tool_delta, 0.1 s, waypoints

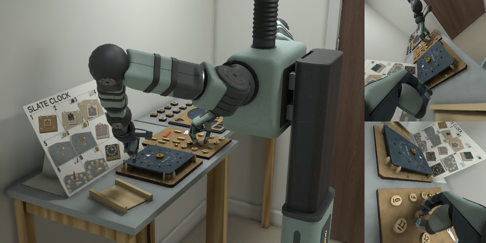R 69 709 1762, 1 100 -1, -100 1 -3, 16, tips 13 25 104, 20 53 105, 6 54 105, -8 34 51. L -148 644 1442, -1 100 0, -15 0 -99, 0, tips 18 -37 67, 14 -41 105, 5 -36 62, -8 -34 55. Base. Camera 741, 0 34 94, 100 0 0

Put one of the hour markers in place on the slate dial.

R503502475501500500486t500506498i499497499m500496499r500500499 L500500500500500498500t500500500i500500501m500500500r500501501 B501500500
